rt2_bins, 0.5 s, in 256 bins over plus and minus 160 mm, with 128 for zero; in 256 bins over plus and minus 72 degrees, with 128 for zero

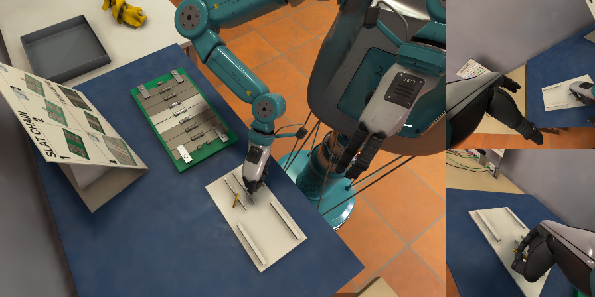R 376 -191 32, 4 22 -98, 100 -9 2, 0, tips 18 36 106, 19 52 108, 7 44 66. L 342 -58 321, 0 0 -100, -100 0 0, 96, tips 15 12 123, 21 -106 124, 4 -106 125. Base. Camera 644 -133 702, -42 -26 -87, -50 87 -2

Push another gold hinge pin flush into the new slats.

0 92 55 145 128 129 163 255 129 130 127 128 126 127 128 128 126 128 128 128 128 128 128 0 128 128 128 128 128 128 128 128 128 128 128 128
